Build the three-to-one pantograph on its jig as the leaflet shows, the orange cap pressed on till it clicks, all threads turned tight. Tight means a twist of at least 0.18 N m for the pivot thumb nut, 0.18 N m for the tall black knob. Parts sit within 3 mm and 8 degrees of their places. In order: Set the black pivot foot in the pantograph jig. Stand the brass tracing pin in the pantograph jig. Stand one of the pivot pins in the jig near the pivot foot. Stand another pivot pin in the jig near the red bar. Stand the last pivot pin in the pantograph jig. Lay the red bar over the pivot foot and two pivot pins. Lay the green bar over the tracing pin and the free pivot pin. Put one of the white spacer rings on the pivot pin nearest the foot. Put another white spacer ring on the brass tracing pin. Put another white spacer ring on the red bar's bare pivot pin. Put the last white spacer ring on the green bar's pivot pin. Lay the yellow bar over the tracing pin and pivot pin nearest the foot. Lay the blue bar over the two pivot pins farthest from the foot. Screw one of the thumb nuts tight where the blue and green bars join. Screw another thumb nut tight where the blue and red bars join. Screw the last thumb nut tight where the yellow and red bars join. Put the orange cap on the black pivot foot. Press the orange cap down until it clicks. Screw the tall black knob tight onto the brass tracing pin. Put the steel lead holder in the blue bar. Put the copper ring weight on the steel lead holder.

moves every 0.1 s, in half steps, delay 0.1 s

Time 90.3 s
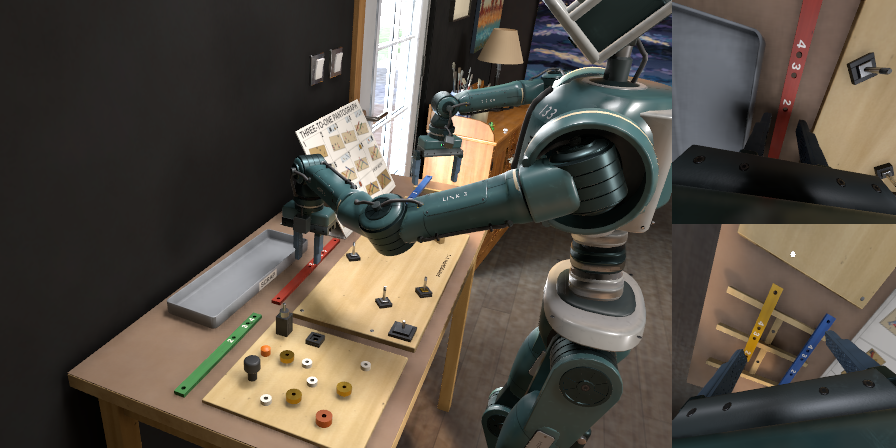C525 R571635613499600500405499470110e645567617 L487654527499600499591500458036e523598461

L500526500
L500524500
L500518500
L500512500500500500464
L500504500
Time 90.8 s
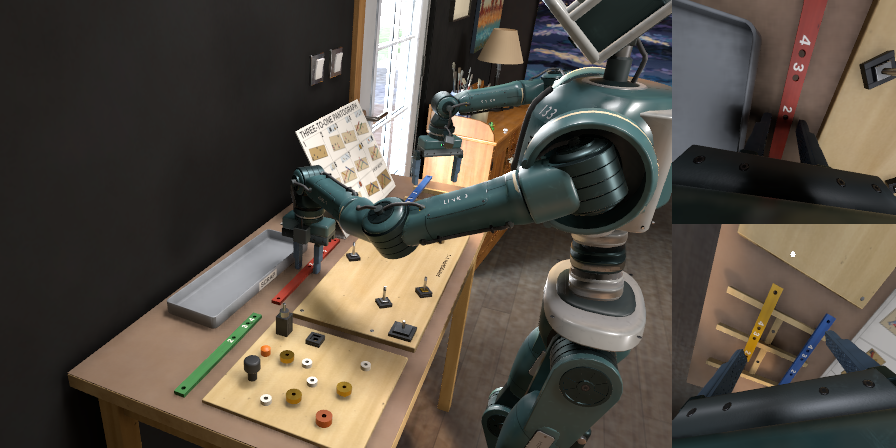C525 R571635613499600500405499470110e645567617 L487660527499600499591500458034e524600462

hold
hold
hold
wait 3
L500482500
L500464500500502500500
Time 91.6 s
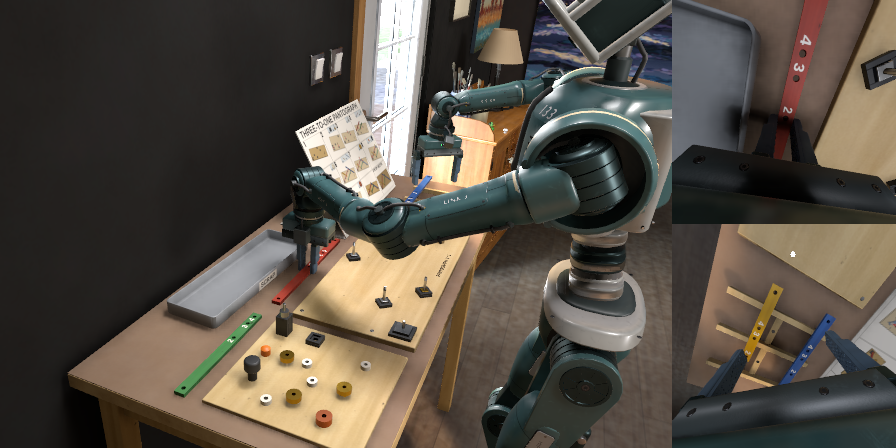C525 R571635613499600500405499470110e645567617 L487660527499600499591500458019e524599461

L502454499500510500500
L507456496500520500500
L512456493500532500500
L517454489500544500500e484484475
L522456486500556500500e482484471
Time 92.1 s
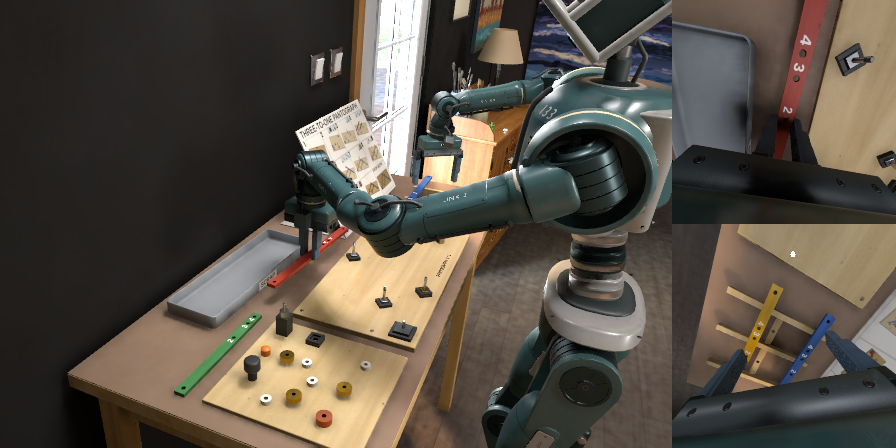C525 R571635613499600500405499470110e645567617 L489648526499600499582501443019e521596457

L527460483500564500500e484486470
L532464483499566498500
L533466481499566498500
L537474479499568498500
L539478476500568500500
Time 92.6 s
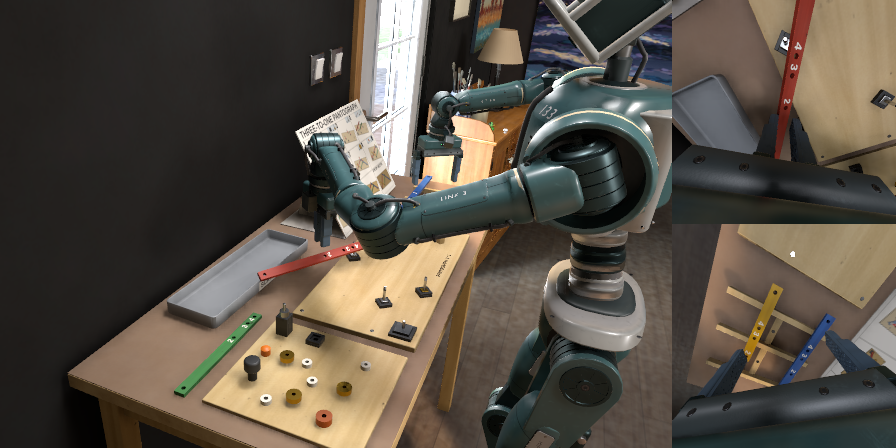C525 R571635613499600500405499470110e645567617 L497638521499600499537500407009e518594449

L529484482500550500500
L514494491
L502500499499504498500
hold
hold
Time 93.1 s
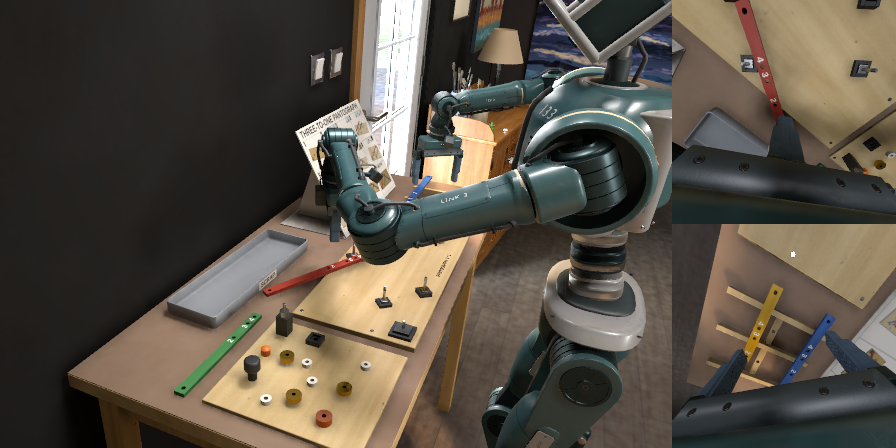C525 R571635613499600500405499470110e645567617 L502636518499600499508499400000e517593445

L489512505497476495536
L479528511494452490500
L475546516490438488500
L478554514488438489500
L488546507492458491500
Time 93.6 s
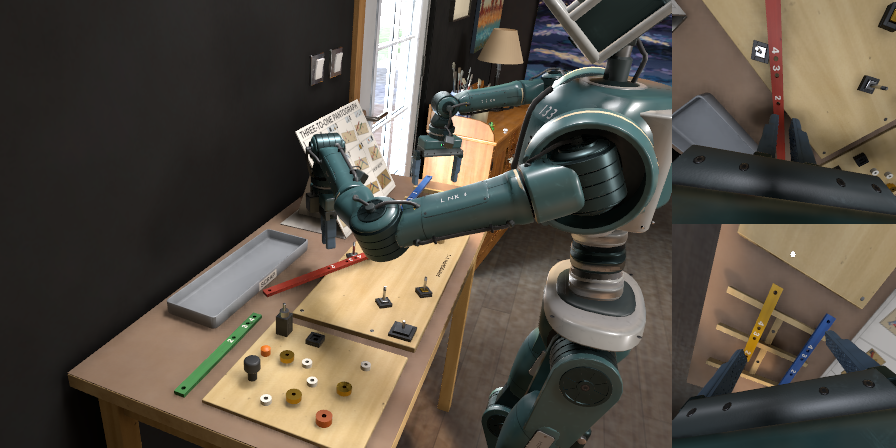C525 R571635613499600500405499470110e645567617 L497643520507600495541492409026e520595454

L495534503498482497500
L497518499
hold
hold
hold
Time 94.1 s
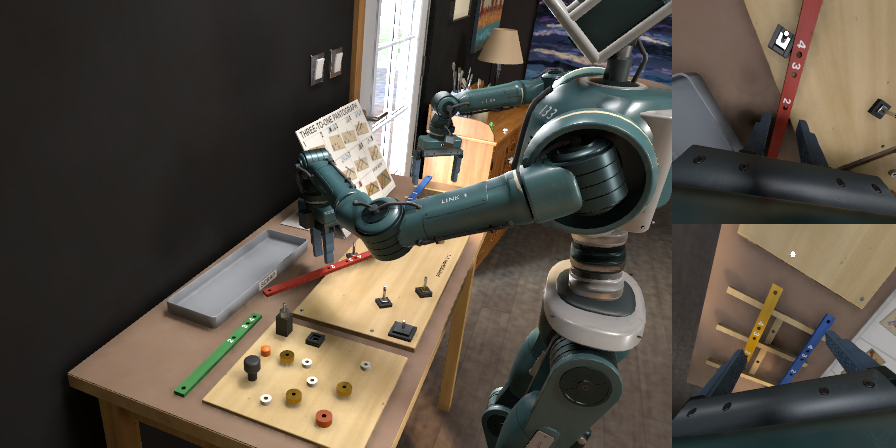C525 R571635613499600500405499470110e645567617 L496649521511599494553489416036e521597455

hold
L502510499501500502500
L503520501504500502500
L504526500504500502500
L503526498504500502500
L502526499504500502500
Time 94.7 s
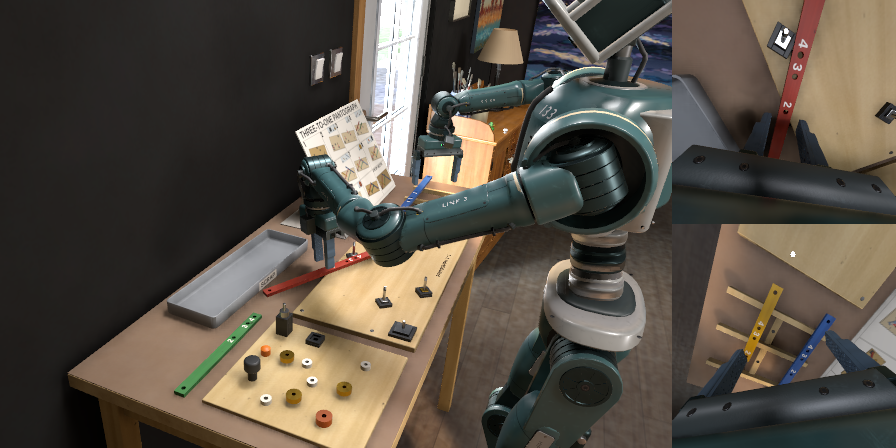C525 R571635613499600500405499470110e645567617 L497653521509600497553492415036e522600453

L502522499504500502500
L502516499
L502510499503500501464
hold
L500502500500500500500
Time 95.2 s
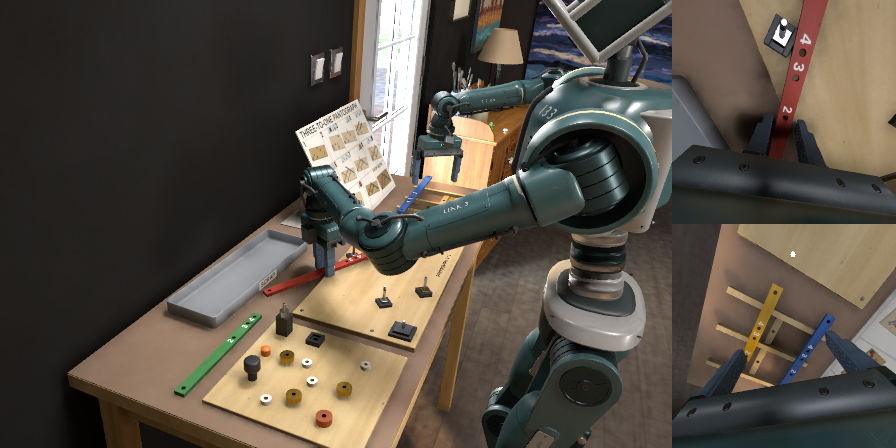C525 R571635613499600500405499470110e645567617 L497657521508600499553495415023e522602452

hold
L500500500
hold
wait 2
L500478500
L500456500500502500500
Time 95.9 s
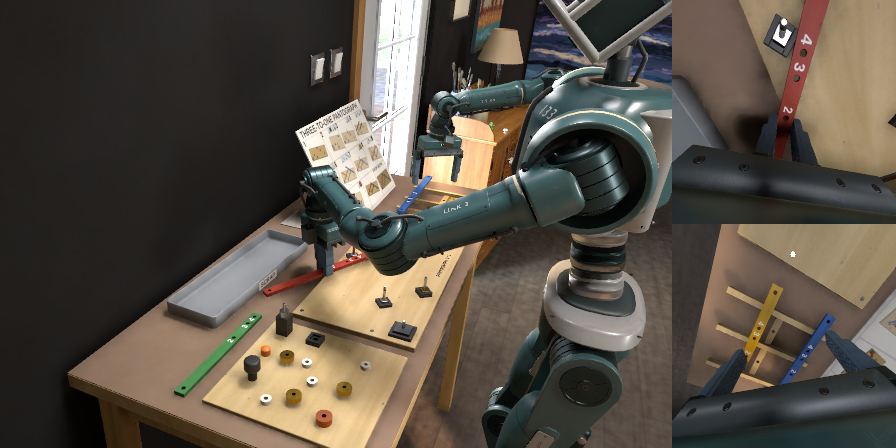C525 R571635613499600500405499470110e645567617 L497656521508600499553495415019e522601452

L503452498500508500500e486478492
L508464495500516500500
L515472490502532499500
L523474488502546499500
L529476482502558499500
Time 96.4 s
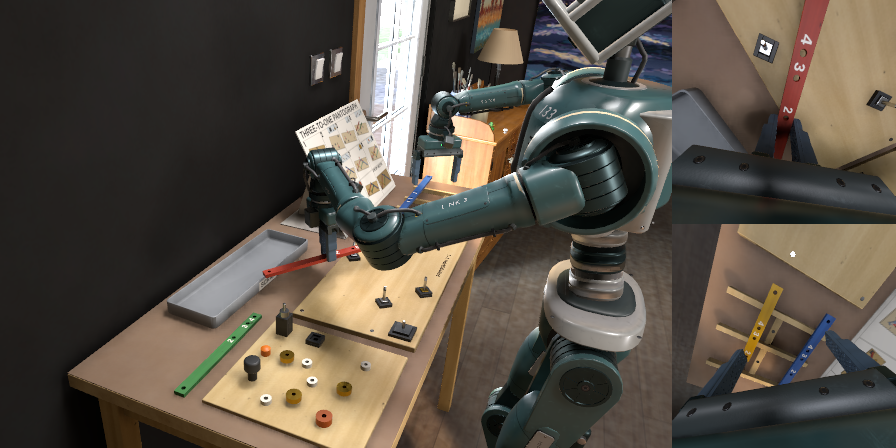C525 R571635613499600500405499470110e645568617 L500646519508600498533495406019e519598448

L532478480503566501500
L536480478503568501500
L538482478503568501500
L538486478503568501500e493490474
L538488478503568501500e494488471
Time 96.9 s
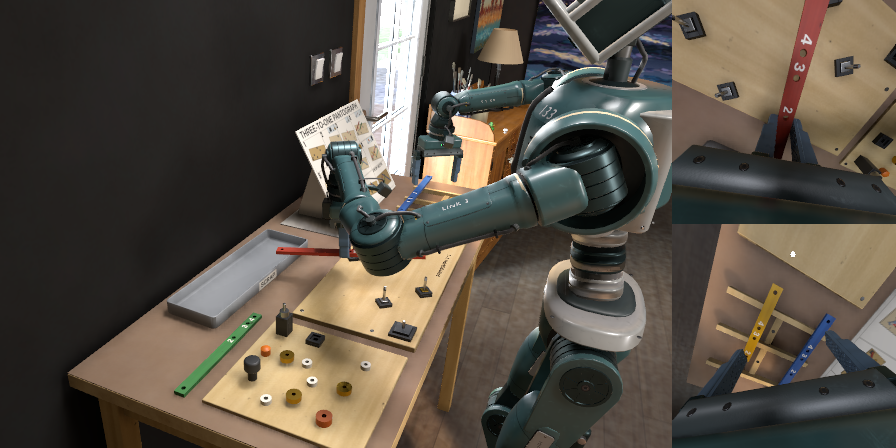C525 R571635613499600500405499470110e645567617 L510641513505600496472498404019e518596441

L537490477503568501500
L537492477504568502500
L537496479504568502500
L532500483504568502500
L528506485504566502500
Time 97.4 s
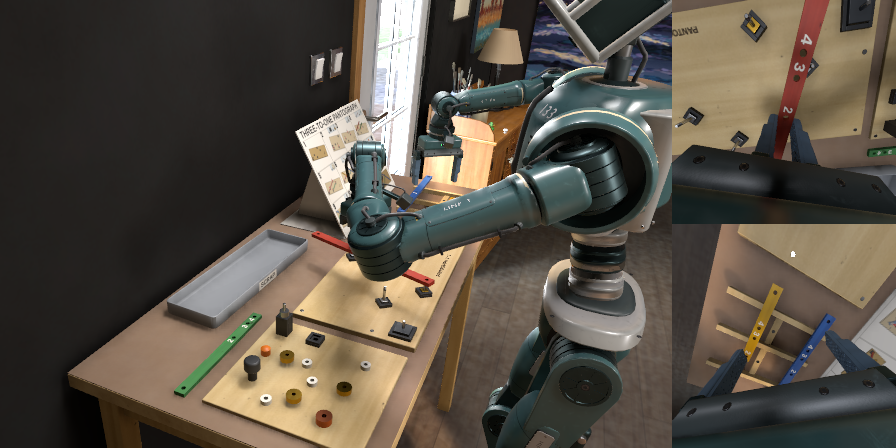C525 R571635613499600500405499470110e645567617 L519640508501600497421499439019e517595434

L525508487504562502500
L518512491502548503500
L512516493501532502500
L507520496500518500500
L502522499
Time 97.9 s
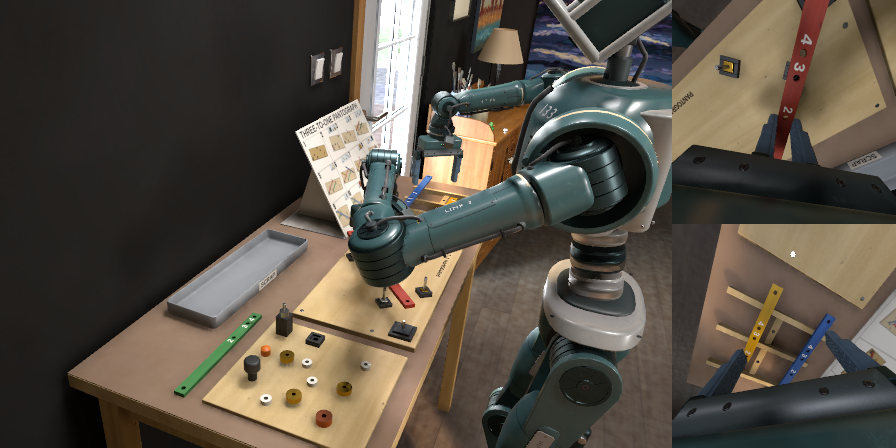C525 R571635613499600500405499470110e645567617 L524643505499600499404499473019e517595431

L500516500
hold
L500500500501500502500
hold
hold
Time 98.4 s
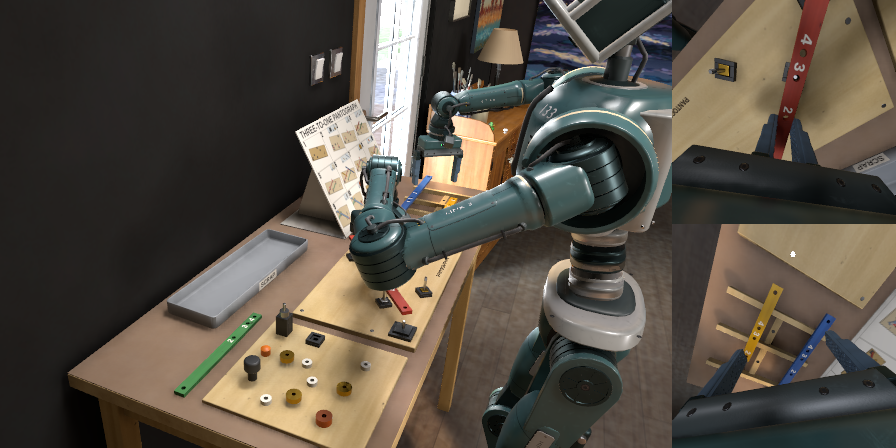C525 R571635613499600500405499470110e645567617 L524645505499600499404498474019e518596430

hold
L500504500
L500508500
L500510500
L500510500
L501512502
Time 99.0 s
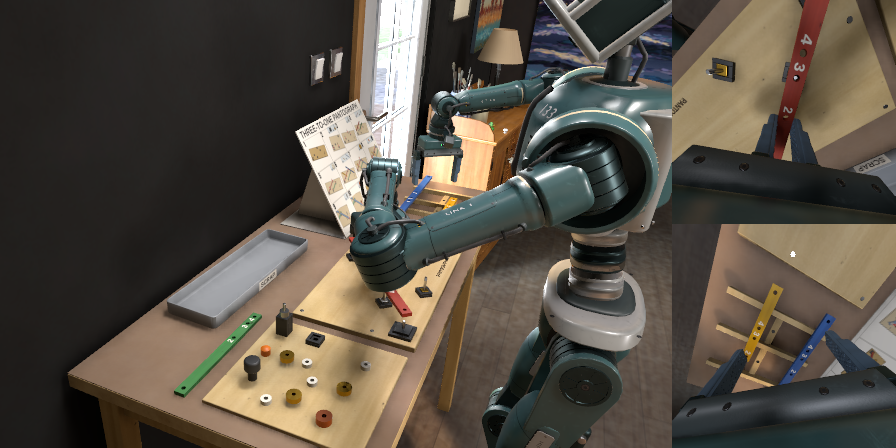C525 R571635613499600500405499470110e645567617 L524647505499600499404498474019e518597430

L501512502
L500510500
L499510498
L500498500
hold
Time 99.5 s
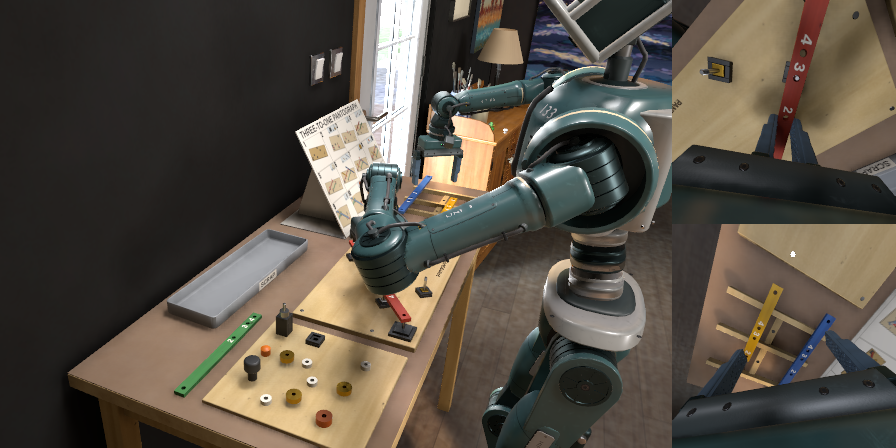C525 R571635613499600500405499470110e645567617 L524650505498600500404498474019e519598430

L500496500
hold
L500500500
hold
L500500500
L501500497
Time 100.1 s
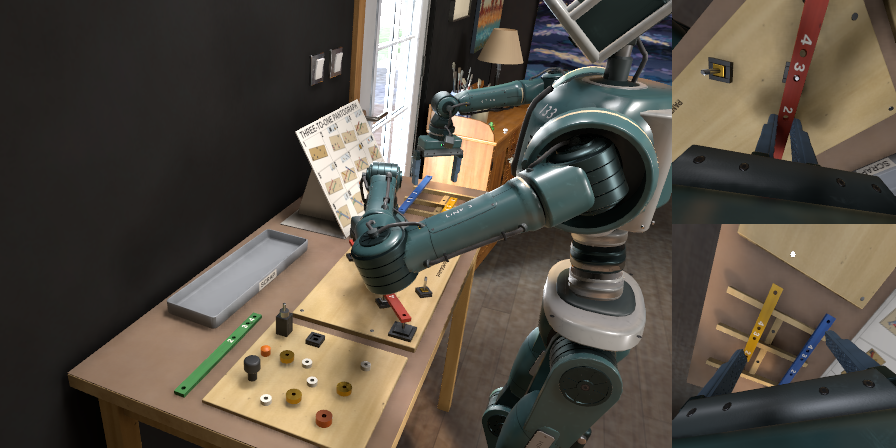C525 R571635613499600500405499470110e645567617 L524649505499600499404498474019e518598430

L500502496502500499500
L502502499
L504500502
L501500506
L498500504
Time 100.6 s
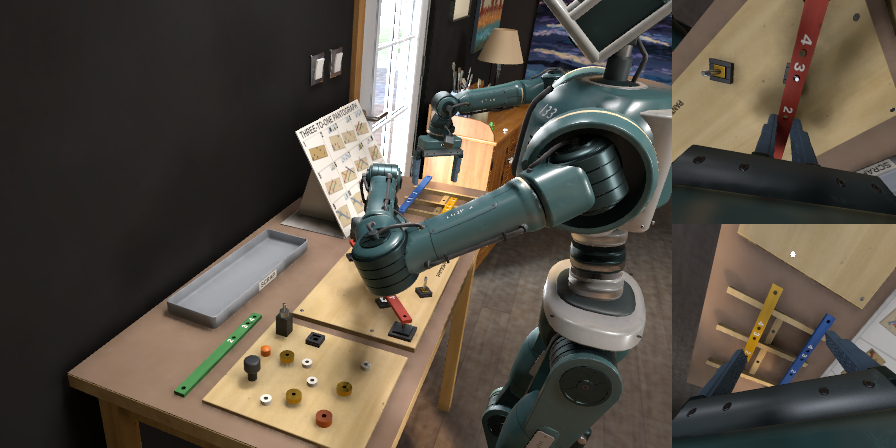C525 R571635613499600500405499470110e645567617 L524649505499600500404499474019e519598430

L496500500
L495500496
L497500495
L502500496
hold
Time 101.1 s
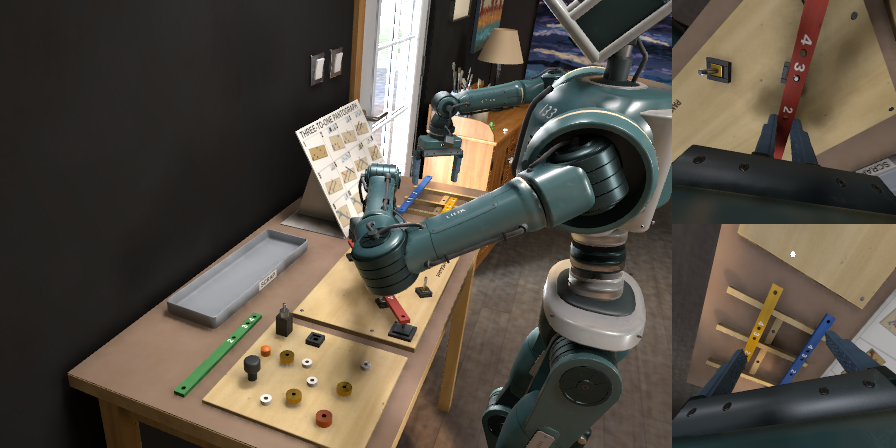C525 R571635613499600500405499470110e645567617 L524649505499600500404499474019e519598429

L501500502
hold
L501500502
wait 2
L500502500
L500504500
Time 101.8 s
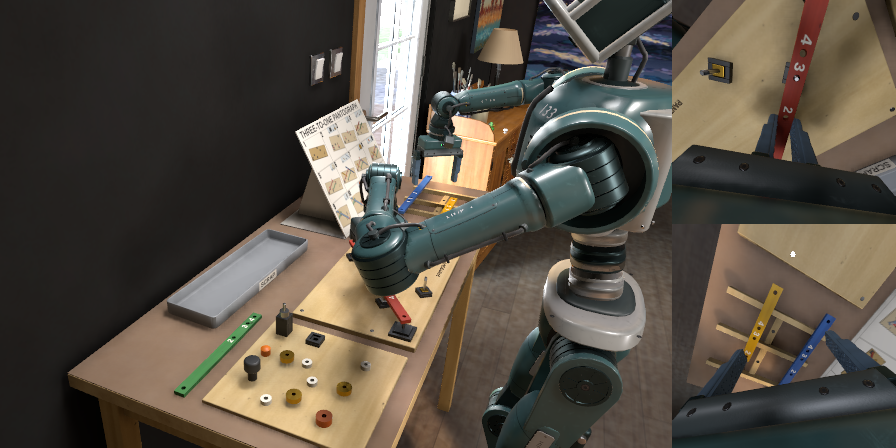C525 R571635613499600500405499470110e645567617 L524649505499600500404499474019e519598430

L500508500
L500510500
L500510500
L500510500
L500510500
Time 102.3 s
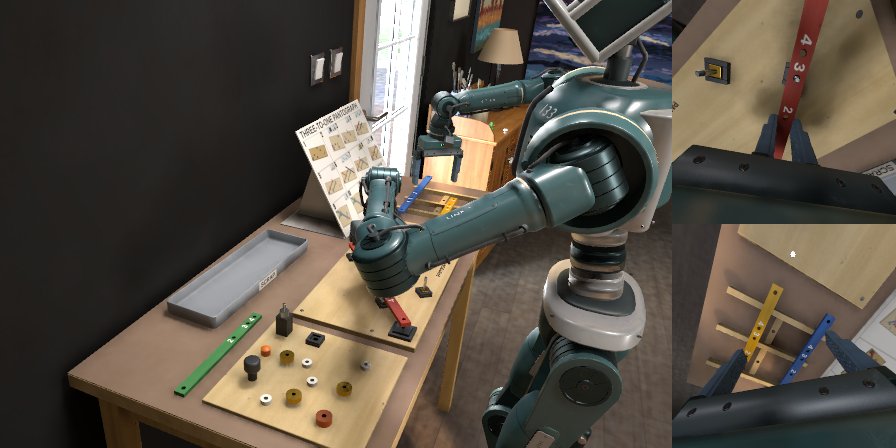C525 R571635613499600500405499470110e645567617 L524651505499600500404499474019e519599430

L500508500
L498508501
L498510501
L500508500
L500504500
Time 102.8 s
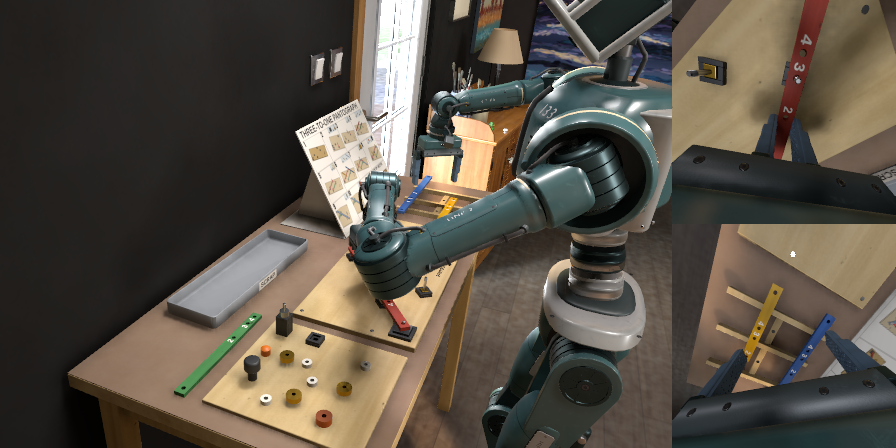C525 R571635613499600500405499470110e645567617 L524654505499600500404499474019e520600430

L500502500
hold
hold
L500500500500500500511
hold
hold
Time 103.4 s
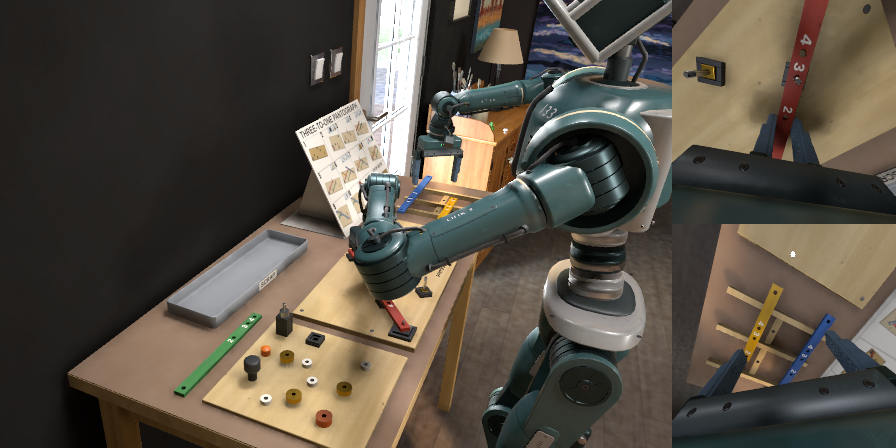C525 R571635613499600500405499470110e645567617 L524654505499600499404499474030e520600430

hold
L500496500
L497480499
L487460491502502499506
L464450473502508499500
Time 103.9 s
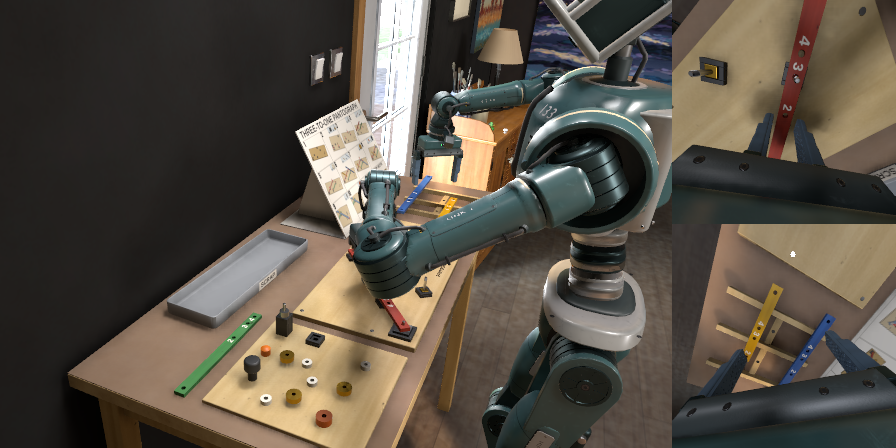C525 R571635613499600500405499470110e645567617 L523652505499600499404499474030e519599430

L438452454500514500500
L420462440500520500500
L410470431500526500500
L403478429500528500500
L403484429498528501500
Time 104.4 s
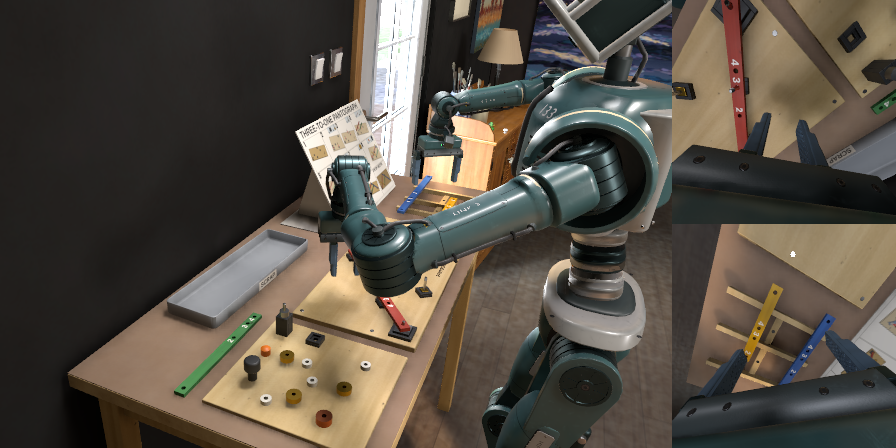C525 R571635613499600500405499470110e645567617 L502641489500600500400500493036e518589415

L403488429498530501500
L403492429500530500500
L402496427500530500500e501474476
L403500429500530500500
L403504429499530503500
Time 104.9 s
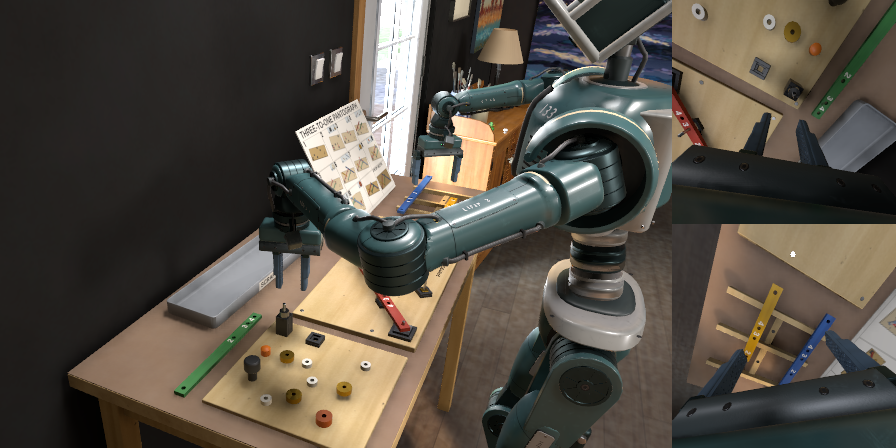C525 R571635613499600500405499470110e645567617 L476639470501600499402501519036e518583408

L404510430499528503500
L408518433498526501500
L417528439500524500500
L439540456501516502500
L461548472499510503500
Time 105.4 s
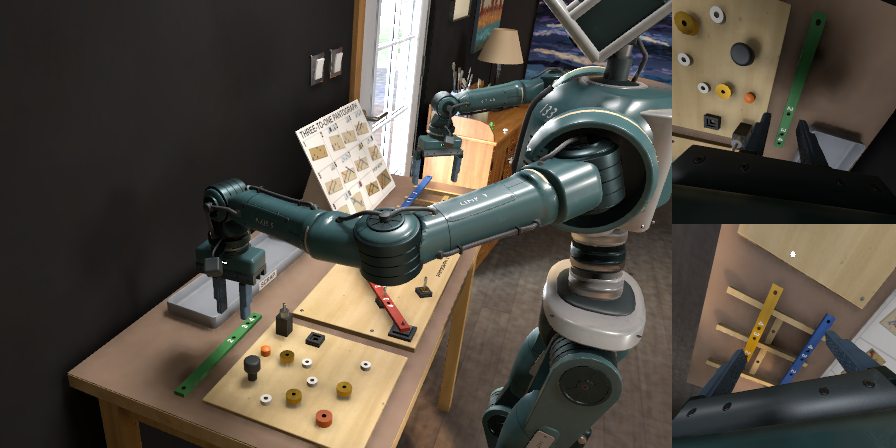C525 R571635613499600500405499470110e645567617 L454644453501600499408501540036e516582412

L482544490
L494532499
L501518502
hold
hold
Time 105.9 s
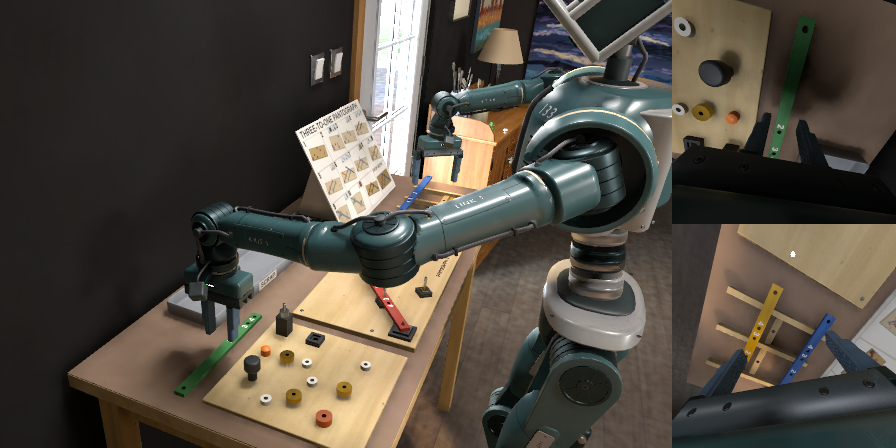C525 R571635613499600500405499470110e645567617 L452652452500600499409501542036e516585415

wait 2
L500508500
L500518500
L500526500
L500530500
L500528500
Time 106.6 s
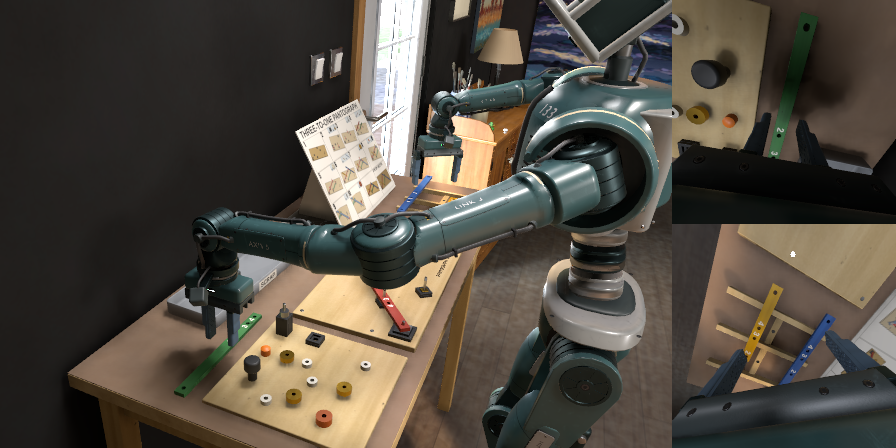C525 R571635613499600500405499470110e645567617 L452655452500600499409501542036e517587417

L500524500
L500516500
L500512500500500500464
hold
hold
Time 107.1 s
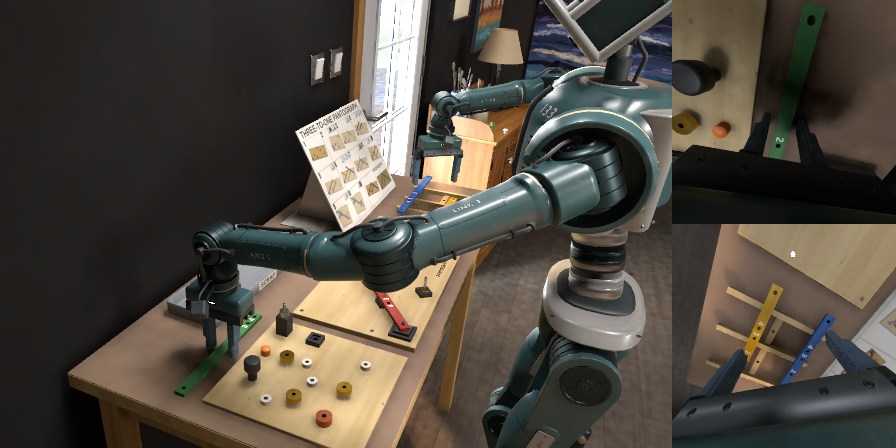C525 R571635613499600500405499470110e645567617 L452660452500600499409501542028e517589418

hold
hold
hold
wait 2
L501478502
L505456504
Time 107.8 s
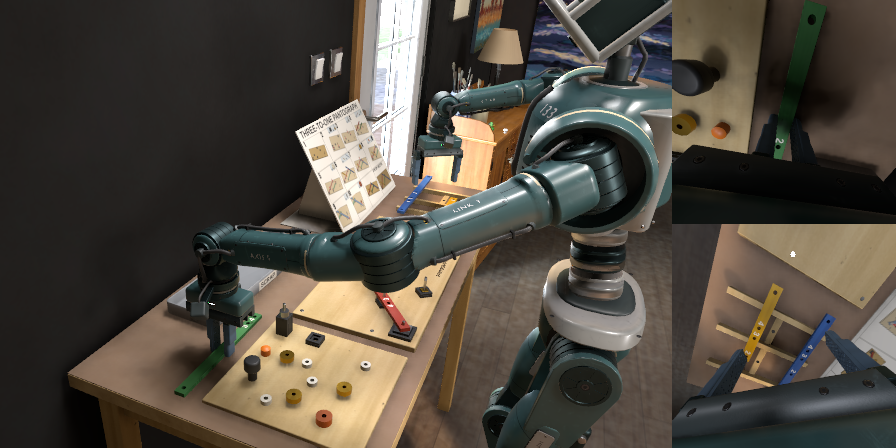C525 R571635613499600500405499470110e645567617 L452660452500600499409501542019e517589418

L524436520500496500500e499470468
L549428540500492500500
L570432560499486498500
L584444570501482497500
L591458577501480497500
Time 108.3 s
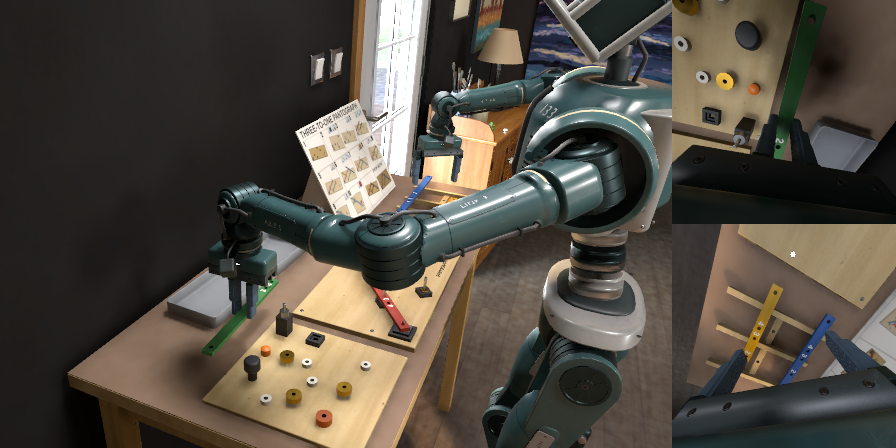C525 R571635613499600500405499470110e645567617 L466643464500600499406500533019e517583409

L595466580500478500500
L597474583500476500500
L597478583501476497500e491502527
L597482583501476497500e490506537
L597484583499476498500e491514546
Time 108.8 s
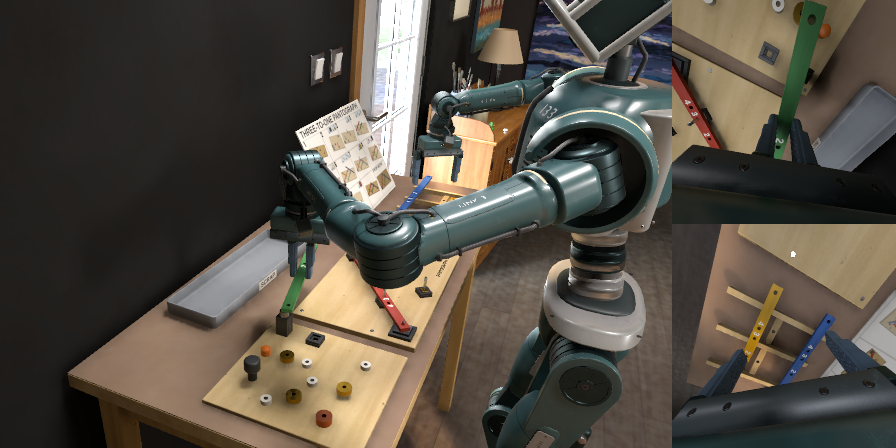C525 R571635613499600500405500470110e645567617 L491635485500600499401500513019e516584414

L597490583500476500500e492518555
L597492583502478499500e493516564
L597496583502478499500
L597498583500476500500
L596502581500476500500
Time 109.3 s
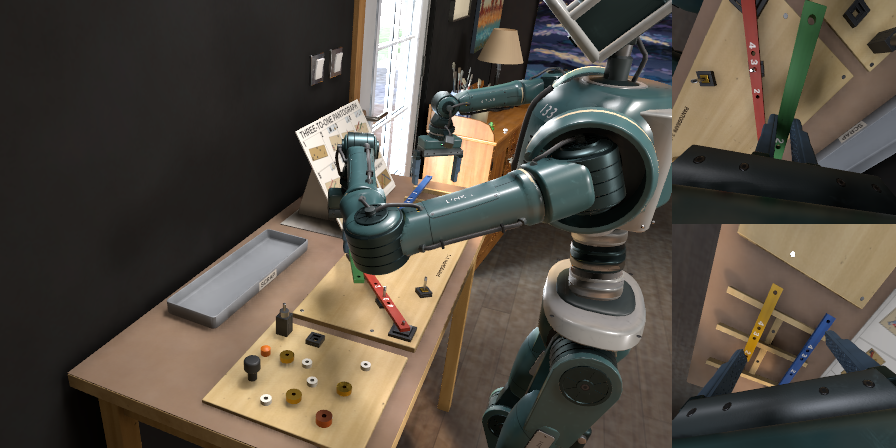C525 R571635613499600500405499470110e645567617 L516634506499600499400499492019e515589432

L596506581502478499500
L592516579502480499500
L587524575501482497500
L570534560500488500500
L549542540500492500500
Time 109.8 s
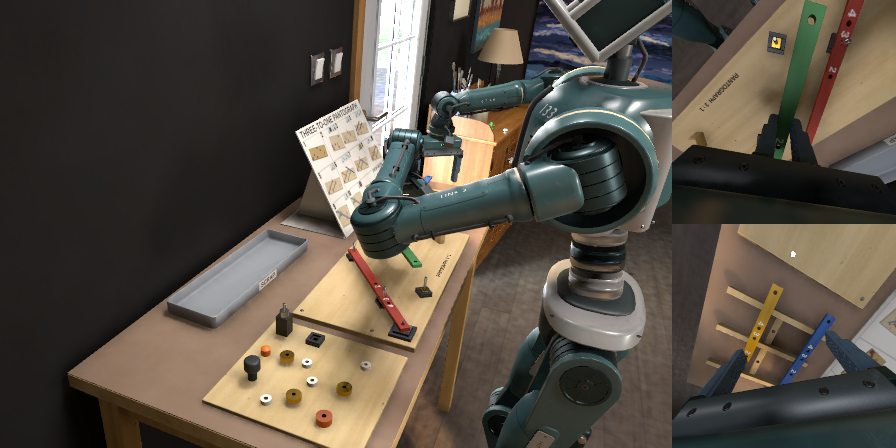C525 R571635613499600500405499470110e645567617 L539638526499600499403499475019e520595454

L525542522
L507534507
L500520500
L499506498
hold
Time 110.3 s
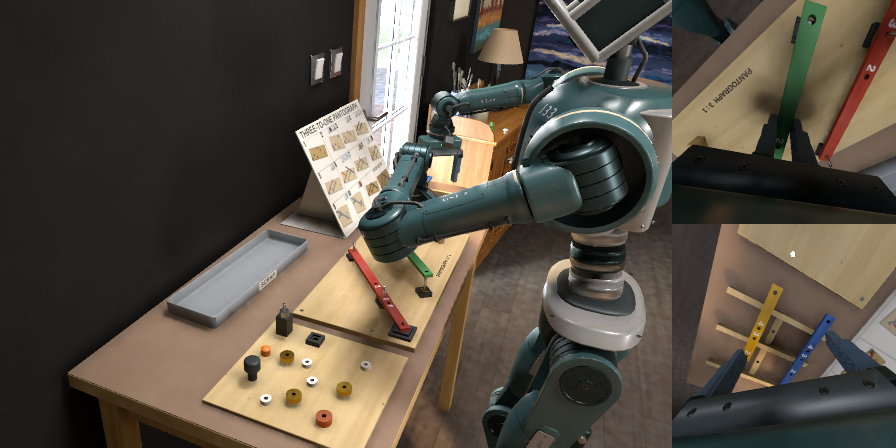C525 R571635613499600500405499470110e645567617 L542645529499600500404499474019e522599457

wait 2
L500502500
L500506500
L499510498
L499510498
L500510500
